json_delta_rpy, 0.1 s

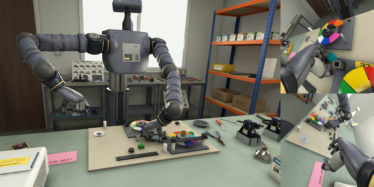R 400 -391 158, 0 0 -100, 34 94 0, 19, tips 17 23 106, 17 71 108, 6 43 74, -10 40 66, -21 39 59. L 494 -56 7, 0 0 -100, 89 47 0, 17, tips 17 -24 106, 18 -69 108, 7 -44 69, -9 -40 62, -21 -39 56. Base. Camera 1148 -489 444, -85 47 -24, 47 88 3

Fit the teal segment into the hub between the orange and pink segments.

{"left": {"position": {"x": 0.1, "y": 0.1, "z": 0.4}, "rotation": {"roll": 0.0, "pitch": 0.0, "yaw": -0.2}, "middle": {"middle_x": 0.0, "middle_y": 0.0, "middle_z": 1.1}, "little": {"little_x": -0.4, "little_y": 0.0, "little_z": 1.1}}}
